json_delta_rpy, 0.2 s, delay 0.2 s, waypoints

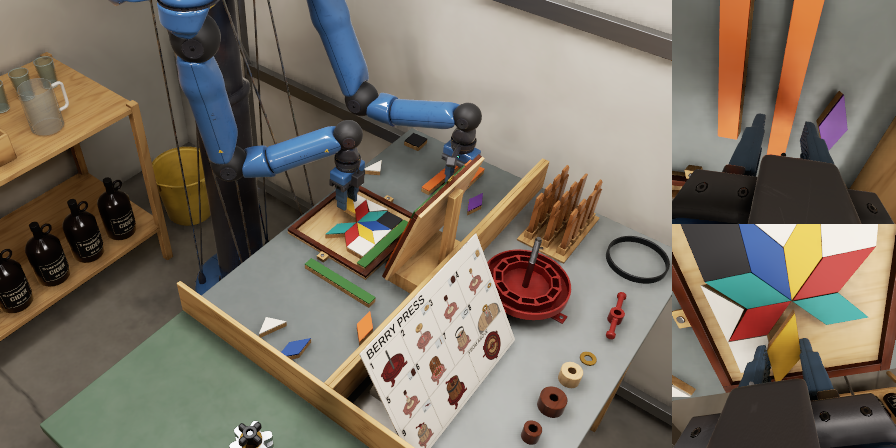R 342 17 65, 1 0 -100, 1 -100 0, 36. L 526 293 54, 0 0 -100, 100 1 0, 43. Base. Camera 1226 -1112 1349, -46 56 -69, 77 64 0

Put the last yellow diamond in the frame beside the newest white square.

{"right": {"position": {"x": 0.0, "y": 0.0, "z": -2.0}, "rotation": {"roll": 0.1, "pitch": 0.0, "yaw": -0.4}, "grip": 0.01}, "left": {"position": {"x": 0.0, "y": 0.0, "z": -2.0}, "rotation": {"roll": 0.2, "pitch": 0.4, "yaw": -0.5}}, "base": {"forward": -0.7, "left": -0.5, "turn_left": 0.0}}
